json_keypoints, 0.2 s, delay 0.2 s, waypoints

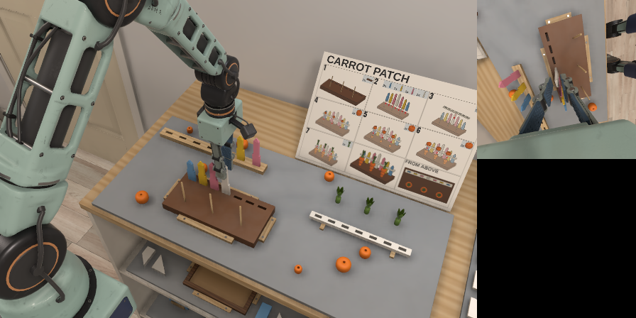R 493 -53 134, -1 0 -100, -100 0 1, 22. Base. Camera -95 -427 912, 59 34 -73, 47 -88 -3
{"arm": {"points": [494.4, -53.2, 253.8, 514.4, -53.1, 133.7, 472.4, -53.1, 134.0]}, "base": [0.0, 0.0, 0.000]}

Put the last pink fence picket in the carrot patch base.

{"arm": {"points": [508.5, -55.5, 306.3, 528.0, -55.5, 186.1, 486.0, -55.5, 186.6]}, "base": [0.4, 0.1, 0.000]}
